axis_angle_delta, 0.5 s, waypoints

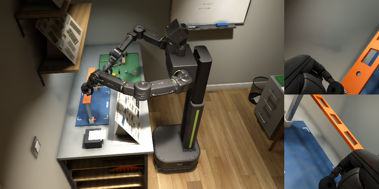R 585 -143 211, 0 0 -100, 95 32 0, 14, tips 13 20 104, 13 56 105, 5 38 53, -8 35 48, -18 36 43. L 697 158 311, -1 0 -100, -96 29 1, 14, tips 13 -21 104, 13 -58 105, 6 -38 53, -8 -36 47, -18 -35 43. Base. Camera 412 1325 1386, -5 -72 -69, -100 8 -2

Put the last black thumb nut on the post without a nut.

right position: 0.1 0.0 0.0; rotation: -0.77 0.62 0.18 0.1; gripper: 0.0; thumb: 0.1 1.2 -0.3; index: 0.2 -1.2 -0.3; middle: 0.0 0.0 0.0; ring: 0.0 -0.1 0.1; little: 0.1 -0.1 0.1
left position: 2.6 -0.3 -3.7; rotation: -0.07 -0.65 0.76 0.3; gripper: 0.1; thumb: 0.0 -1.0 -0.2; index: 0.1 1.0 -0.3; middle: 0.0 0.0 0.1; ring: 0.0 0.0 0.0; little: 0.1 0.1 0.1
base: 0.0 0.0 0.0
